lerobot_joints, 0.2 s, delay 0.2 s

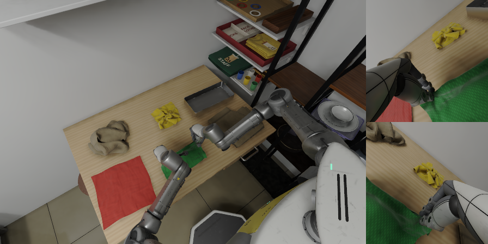R joints 60 45 -97 109 18 -66 104, 604 -122 77, 0 0 -100, 100 0 0, 0, tips 16 37 135, 24 51 135, 7 52 136, -11 51 131. L joints 30 28 -56 105 7 -81 67, 602 95 77, -1 0 -100, -100 -1 1, 0, tips 17 -41 135, 26 -54 136, 7 -54 136, -11 -51 131. Torso joints 840. Base. Camera 194 273 1087, 45 -33 -83, -57 -82 2
{"right_j1.pos": 59.8, "right_j2.pos": 45.5, "right_j3.pos": -97.0, "right_j4.pos": 109.4, "right_j5.pos": 17.7, "right_j6.pos": -65.7, "right_j7.pos": 103.7, "right_grip.pos": 0, "right_thumb_x.pos": 16.2, "right_thumb_y.pos": 37.0, "right_thumb_z.pos": 135.2, "right_index_x.pos": 24.2, "right_index_y.pos": 51.0, "right_index_z.pos": 134.6, "right_middle_x.pos": 6.9, "right_middle_y.pos": 51.9, "right_middle_z.pos": 136.1, "right_ring_x.pos": -11.2, "right_ring_y.pos": 51.1, "right_ring_z.pos": 131.1, "left_j1.pos": 30.4, "left_j2.pos": 28.3, "left_j3.pos": -56.1, "left_j4.pos": 105.4, "left_j5.pos": 7.3, "left_j6.pos": -80.7, "left_j7.pos": 67.3, "left_grip.pos": 0, "left_thumb_x.pos": 16.9, "left_thumb_y.pos": -41.4, "left_thumb_z.pos": 135.4, "left_index_x.pos": 25.8, "left_index_y.pos": -54.4, "left_index_z.pos": 135.8, "left_middle_x.pos": 6.8, "left_middle_y.pos": -54.2, "left_middle_z.pos": 136.1, "left_ring_x.pos": -10.9, "left_ring_y.pos": -51.4, "left_ring_z.pos": 131.4, "t1.pos": 840.1, "forward.pos": 0.0, "left.pos": 0.0, "turn_left.pos": 0.0}

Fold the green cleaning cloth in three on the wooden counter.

{"right_j1.pos": 58.0, "right_j2.pos": 42.7, "right_j3.pos": -96.9, "right_j4.pos": 102.1, "right_j5.pos": 16.6, "right_j6.pos": -61.5, "right_j7.pos": 102.8, "right_grip.pos": 0, "right_thumb_x.pos": 18.0, "right_thumb_y.pos": 50.6, "right_thumb_z.pos": 131.4, "right_index_x.pos": 23.4, "right_index_y.pos": 46.1, "right_index_z.pos": 133.0, "right_middle_x.pos": 6.4, "right_middle_y.pos": 48.0, "right_middle_z.pos": 134.2, "right_ring_x.pos": -11.2, "right_ring_y.pos": 51.3, "right_ring_z.pos": 130.8, "left_j1.pos": 31.1, "left_j2.pos": 27.2, "left_j3.pos": -57.3, "left_j4.pos": 98.2, "left_j5.pos": 6.9, "left_j6.pos": -74.6, "left_j7.pos": 67.7, "left_grip.pos": 0, "left_thumb_x.pos": 18.9, "left_thumb_y.pos": -55.1, "left_thumb_z.pos": 131.2, "left_index_x.pos": 23.4, "left_index_y.pos": -46.4, "left_index_z.pos": 132.8, "left_middle_x.pos": 6.3, "left_middle_y.pos": -49.6, "left_middle_z.pos": 134.0, "left_ring_x.pos": -10.9, "left_ring_y.pos": -51.3, "left_ring_z.pos": 131.4, "t1.pos": 839.8, "forward.pos": 0.0, "left.pos": 0.0, "turn_left.pos": 0.0}
